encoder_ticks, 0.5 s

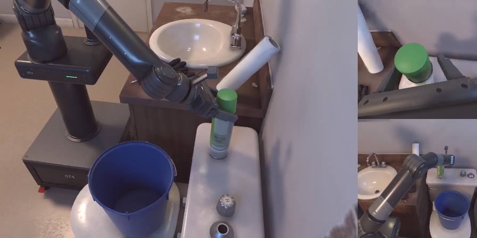R joints -44 52 17 74 60 40 -104, 389 743 500, -32 77 -55, 93 38 -1, 88. Camera 992 699 1023, -71 -11 -70, -15 99 0
1544,2643,2244,2886,2735,2504,868,88

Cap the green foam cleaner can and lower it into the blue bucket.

1300,2677,1933,2686,2398,2690,1349,88
